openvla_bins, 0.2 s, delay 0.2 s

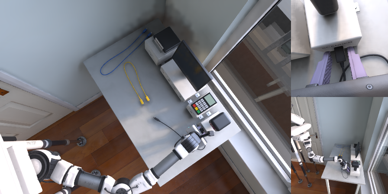R 303 186 1115, 47 -11 88, 54 82 -18, 29. Base. Camera 1182, 0 -21 -98

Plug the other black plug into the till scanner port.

121 130 115 128 125 115 69 128 128 128
